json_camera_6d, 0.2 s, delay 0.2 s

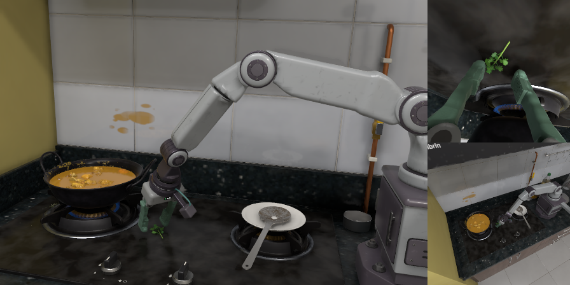R -143 189 952, -28 77 57, -82 12 -56, 40. Camera 1373, 4 -97 -25
{"arm": {"position": [-0.143, 0.189, 0.952], "rotation": [0.505, 0.621, -0.599, -0.818, 0.122, -0.562], "gripper": 0.040}}

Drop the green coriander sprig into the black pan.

{"arm": {"position": [-0.143, 0.200, 0.956], "rotation": [0.504, 0.623, -0.598, -0.819, 0.123, -0.561], "gripper": 0.032}}
